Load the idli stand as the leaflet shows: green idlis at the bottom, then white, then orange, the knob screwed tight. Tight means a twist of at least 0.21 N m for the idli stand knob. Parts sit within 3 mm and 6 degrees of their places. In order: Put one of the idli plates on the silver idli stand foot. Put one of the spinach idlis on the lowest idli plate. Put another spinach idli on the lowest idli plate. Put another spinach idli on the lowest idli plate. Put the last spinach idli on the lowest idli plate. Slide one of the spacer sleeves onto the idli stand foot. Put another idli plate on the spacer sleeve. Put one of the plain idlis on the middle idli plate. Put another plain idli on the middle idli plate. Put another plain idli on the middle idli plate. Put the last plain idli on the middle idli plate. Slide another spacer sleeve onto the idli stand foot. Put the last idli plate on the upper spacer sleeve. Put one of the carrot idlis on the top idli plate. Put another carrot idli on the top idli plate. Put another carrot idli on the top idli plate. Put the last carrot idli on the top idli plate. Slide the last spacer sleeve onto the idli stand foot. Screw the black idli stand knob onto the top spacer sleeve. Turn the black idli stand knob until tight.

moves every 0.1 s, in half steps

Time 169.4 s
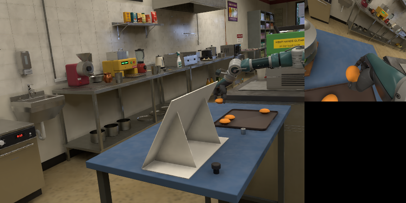C512 R592587637492600496455500589033t515512625i515577625m507544568r490541561l479540555e683531578

R401458462502476501500
R401458462500476500500
R402460460500476500500
R404460461502476501500
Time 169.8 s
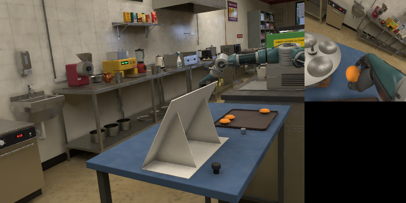C512 R570578629493600495439500579033t515512625i515577625m507544568r490541561l479540555e667527578

R404460461500478503500
R402460463499480502500
R402466463500486500500t502505500i500496500
R410478463502490501500
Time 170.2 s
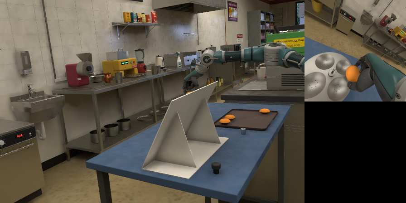C512 R549571622494600494429500571033t515513625i515578625m507544568r490541561l479540555e649525575

R436502471502494501500
R467526484
R491532495t499505499
R500524497
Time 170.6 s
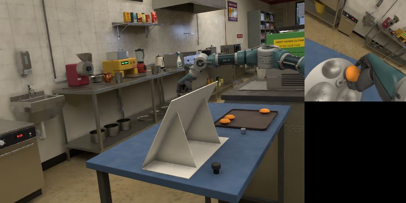C512 R542576619494600494428500569033t516513625i515578625m507544568r490541561l479540555e640527573

R501512496
hold
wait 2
R502498497t500503500i500496500
Rt500501500i500499500
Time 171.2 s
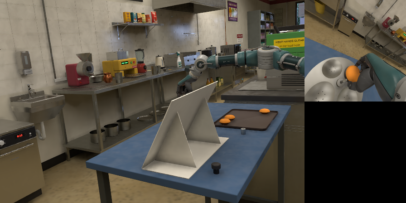C512 R542577619493600494428500569033t515513624i515578626m507544568r490541561l479540555e640528573

R504498495t500499500i500501500
Rt500499500
Rt500498500i500502500
Rt500497500i500502500
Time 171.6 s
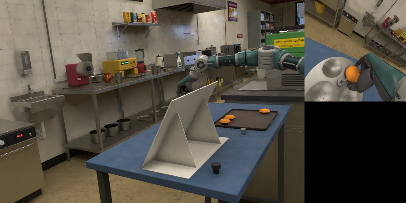C512 R542577619493600494428500569036t515511624i515580626m507544568r490541561l479540555e640528573

Rt500495500i500507500m500500501r500500501l500500501
Ri500507500m500500503r500500502l500500502
Rm500500504
Rm500500504r500500502l500500502
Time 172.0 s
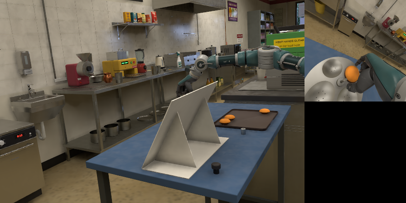C512 R542577619493600494428500569044t515507624i515587626m507544572r490541563l478540557e640528573

Rr500500502
Rm500500502r500500502
R500494497l500499501
R500478497
R505462496
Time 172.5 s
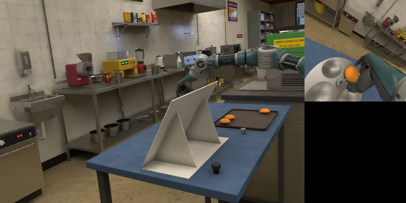C512 R542576619493600494428500570044t515506624i515587626m507543574r490541565l478540559e640527573

R536466492504504495500l501499501
R569482490505510491500e556470513
R587506491508518486500
R591526489511524483500r500500501
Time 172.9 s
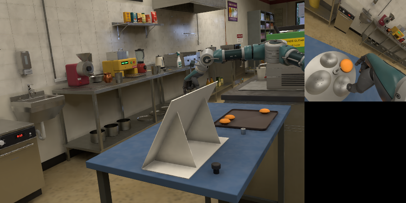C512 R554572618499600498434501575044t515506624i515587626m507544574r490541566l479539560e651521575

R586540490511526479500
R580542491513526477500
R577544491513526477500
R576544493511526479500
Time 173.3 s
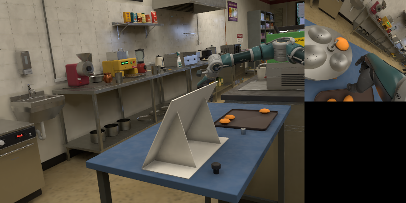C512 R573581617515599506450502586044t515506624i515587626m507544574r490541566l479539560e660520576

R579548495513528477500e515520507
R579552495513526477500e517528508
R580554494510522480500e523536510
R577552491508520483500e528536509
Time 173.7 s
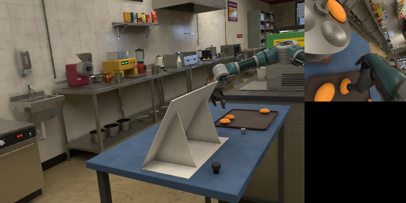C512 R591592617531595510467501594044t515506624i515587626m507544574r490541566l479539560e665525578

R564542486506512489500
R543530483
R523516487
hold
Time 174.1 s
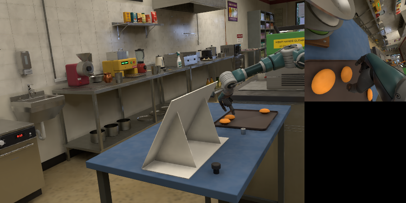C512 R601599615536593511472500596044t515506624i515587626m507544574r490541566l479539560e671529579

hold
hold
R502498497
hold
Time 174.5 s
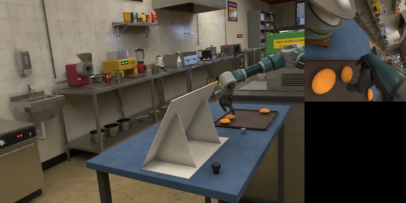C512 R601599614536593511472500596044t515506624i515587626m507544574r490541566l479539560e671529579

R501508498
R501526498
R501536498
R500534497
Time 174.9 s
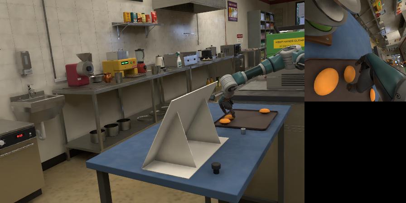C512 R601604615536593510472500596044t515506624i515587626m507544574r490541566l479539560e670531579

R500524497
hold
R502500497
hold
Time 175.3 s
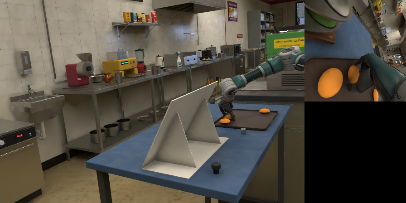C512 R601607615536593511472500596044t515506624i515587626m507544574r490541566l479539560e669532579

hold
Rt500506500i500495500
Rt500511500i500490500
Rt500512500i500489500
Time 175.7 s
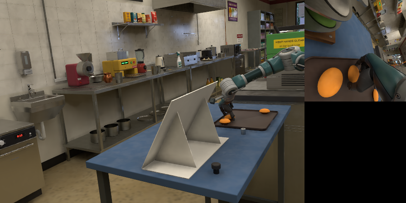C512 R601607615536593511472500596037t515511624i515582626m507544574r490541566l479539560e669532579

Rt500505500
Rt500501500i501497500m500500499r500500499l500501499
Rm500500497r500500497l500500498
R500492497t500505499i500496499l500500497
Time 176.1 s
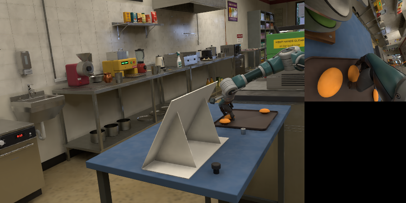C512 R601607615536593510472500596034t515513625i515579626m507544572r490541564l479539558e669532579

R500480497i500496499m500500497r500500497
R500466497
R501460496i500495500m500500497r500501498l500501498
R502466497
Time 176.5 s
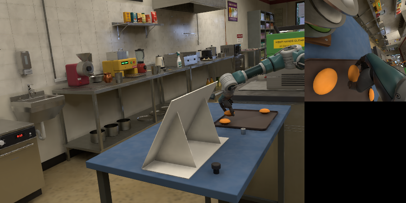C512 R601601615536593511472500596033t515514624i515579625m507544570r490541562l479539556e671530579

R501482498
hold
hold
hold
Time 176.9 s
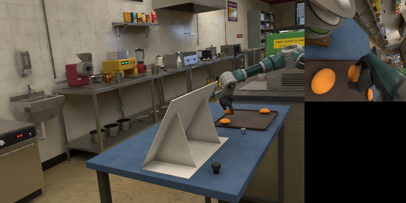C512 R601599615536593511472500596033t515514624i514579625m507544568r490541561l479540555e671529579

R493480492
R483462489500496500500
R462446481500488500500
R444442475500480500500
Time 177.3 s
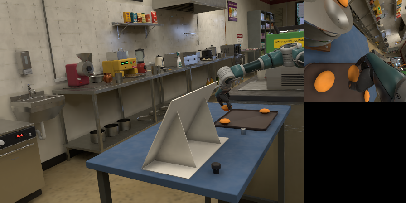C512 R595591612535593513466500594033t515514624i514579625m507544568r490541561l479540555e669527578

R429440468500472500500
R424446464500466500500e463474492
R422450463500464500500e463470489
R424456464500464500500
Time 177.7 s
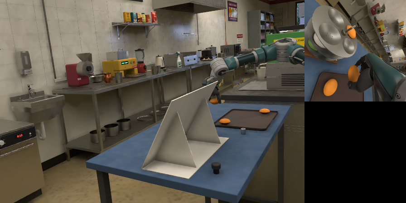C512 R578580606531593521444500583033t515514624i514579625m507544568r490541561l479540555e661521576

R424460462502464501500
R423462459502464501500
R419462458499466502500
R415464460499468502500
